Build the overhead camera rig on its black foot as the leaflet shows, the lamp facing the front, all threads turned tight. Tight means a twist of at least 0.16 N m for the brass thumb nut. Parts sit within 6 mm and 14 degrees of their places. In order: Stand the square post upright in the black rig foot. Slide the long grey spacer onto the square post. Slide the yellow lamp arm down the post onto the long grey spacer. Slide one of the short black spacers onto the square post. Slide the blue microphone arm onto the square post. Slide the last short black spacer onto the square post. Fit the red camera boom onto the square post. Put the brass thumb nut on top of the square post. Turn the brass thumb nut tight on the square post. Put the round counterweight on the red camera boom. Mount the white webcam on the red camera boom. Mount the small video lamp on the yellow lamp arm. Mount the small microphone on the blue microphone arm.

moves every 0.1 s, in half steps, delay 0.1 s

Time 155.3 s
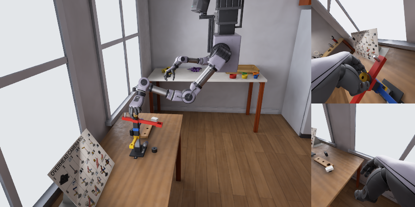C522 R527650764499588453400500503048t515516624i523578626m505579625r489540566l473538559e633614783 L456654570501600500562500579022t516471624i522434625m505433624r489460560l473462555e548633593

L498500499502618501500t501477492r500499498l500499498
L498498499502618501500
L501498498502616501500
L501500498503618499500r500499499l500499498
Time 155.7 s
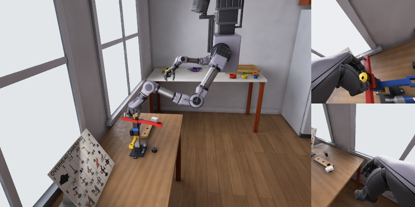C522 R527650764499588453400500503048t515516624i523578626m505579625r489540566l473538559e633614783 L456654571501600499600499507022t515471624i522435625m505433625r488459558l472461552e556633573

L498498499503616499500
L498498499503616499500
L499498497503614499500t501482495i499509498m500509497r500499499
L498498499503588499500t500494498i500503499m500503499r500500499
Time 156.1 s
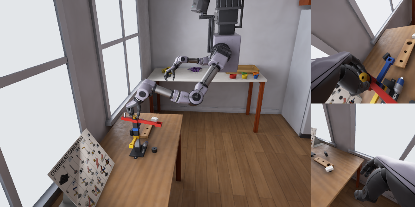C522 R527650764499588453400500503048t515516624i523578626m505579625r489540566l473538559e633614783 L456654570500600498573499431022t515471624i522435625m505433625r488458557l472460551e550622563

L499498502503556499500t500501500i500499500m500499500r500501500l500500501
L499498502503506499500r500501501
L501498498501462498500i500499500m500499500
L502502496499422497500t500500499i500499500m500499500
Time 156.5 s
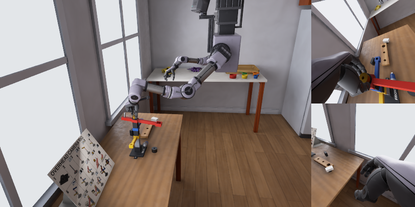C522 R526650764499588453400500503048t515516624i523578626m505579625r489540566l473538559e633614783 L456653571499600500540500408026t516473624i522433625m505432625r488459556l472460551e540614566

L502502501500396500500t500502500i500497500m500497500
L501500503502386501500t500506500i501495500m500495500r500501503l500501502
L501500503502382501500i501494500r500501505l501502505
L497500501500382500500i500497500m500498500r500501506l501502506
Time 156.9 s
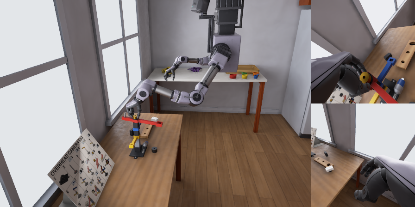C522 R527650764499588453400500503048t515516624i523578626m505579625r489540566l473538559e633614783 L456654570501600500588499452031t515476624i523430625m505429625r488459557l472460552e554626563

L499500502499384502500t500501500r500500506
L499500502497382501500r500500504l500500503
L500502500498382499500l500500502
L499502502499382497500r500500501
